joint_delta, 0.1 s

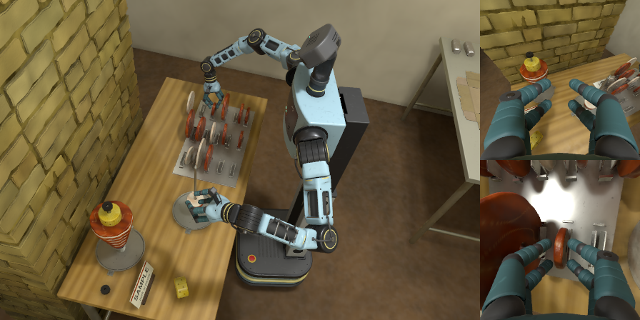R joints 70 61 -115 58 124 -63 -7, 401 -455 65, -19 28 -94, 96 -13 -23, 22, tips 19 -19 131, 19 19 131, -19 19 131, -19 -19 131. L joints -20 51 49 120 97 -72 60, 451 386 441, 72 -49 -48, -57 -83 0, 26, tips 19 21 131, 19 -21 131, -19 -21 131, -19 21 131. Torso joints 852. Base. Camera 421 1056 1531, -8 -61 -78, -99 0 10

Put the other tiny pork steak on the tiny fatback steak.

R500501500501499500500491t500505500i500495500m500495500r500506500 L500500500500500500500499t500500500i500500499m500500500r500500500 B500500500
